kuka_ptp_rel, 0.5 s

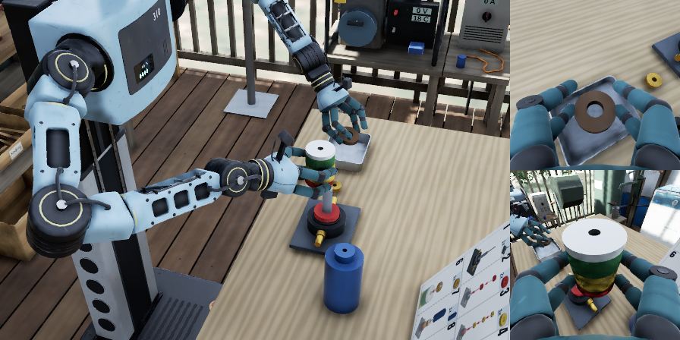R joints 48 62 -73 120 41 -14 113, 499 -62 241, 57 74 -36, 79 -61 0, 51, tips 18 -33 131, 19 34 131, -19 34 131, -19 -33 131. L joints 52 79 -91 105 48 -11 115, 492 315 84, 63 -33 -71, -46 -89 0, 44, tips 19 30 131, 19 -30 131, -19 -33 131, -19 34 131. Torso joints 763. Base. Camera 739 -1009 1017, -29 73 -62, 94 34 -4

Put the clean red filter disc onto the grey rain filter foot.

R: PTP_REL {A1 -1.62, A2 -12.30, A3 -0.83, A4 -6.41, A5 -5.70, A6 -2.80, A7 0.97}
R: GRIP(36.0)
L: PTP_REL {A1 -0.18, A2 -0.08, A3 0.08, A4 -0.11, A5 -0.27, A6 0.07, A7 0.20}
L: GRIP(44.0)
L: SET_middle({middle_x 0.0, middle_y 2.0, middle_z -1.5})
L: SET_ring({ring_x 0.0, ring_y -3.2, ring_z -1.5})
